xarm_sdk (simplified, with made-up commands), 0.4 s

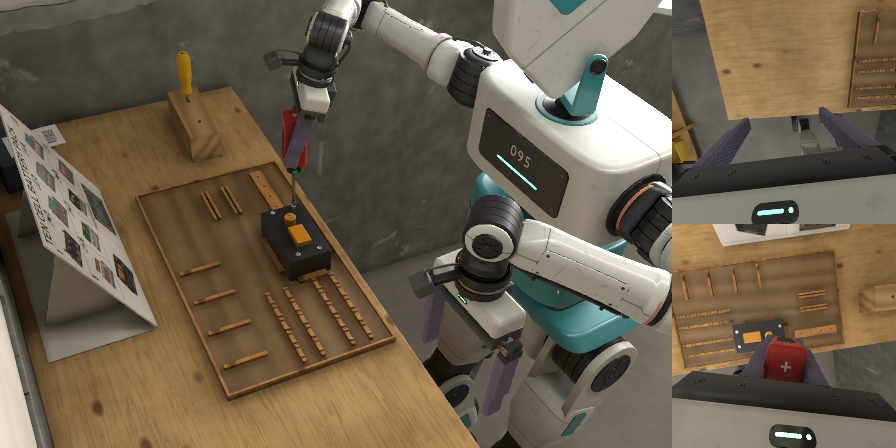R 385 -347 202, 23 -9 -97, -36 -93 0, 42. L 440 252 261, 0 0 -100, 0 -100 0, 128. Base. Camera 975 753 1154, -40 -62 -67, -86 50 5
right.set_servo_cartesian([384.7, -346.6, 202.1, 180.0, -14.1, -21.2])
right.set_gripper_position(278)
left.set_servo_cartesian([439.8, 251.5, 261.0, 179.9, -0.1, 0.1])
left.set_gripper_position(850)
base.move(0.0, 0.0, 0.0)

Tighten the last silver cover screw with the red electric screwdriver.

right.set_servo_cartesian([384.7, -346.6, 192.2, 180.2, -13.8, -21.3])
right.set_gripper_position(212)
left.set_servo_cartesian([440.9, 250.8, 261.0, 180.0, 0.0, 0.1])
base.move(-0.1, 0.0, 0.0)
